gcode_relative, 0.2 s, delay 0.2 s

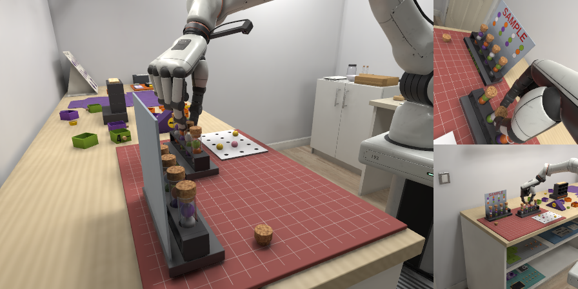R 733 -230 117, 3 1 -100, 89 45 3, 8, tips 22 44 176, 23 84 178, 9 63 90, -14 61 80, -31 59 73. Camera 1007 302 277, -52 -78 -35, -83 56 -2

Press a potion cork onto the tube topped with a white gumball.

G91 G1 X0.2 Y-0.2 Z-0.4 A0.0 B0.0 C0.0 S0.0
M100 (thumb) -1.7 -0.4 0.6
M100 (index) 0.1 -0.9 -0.4
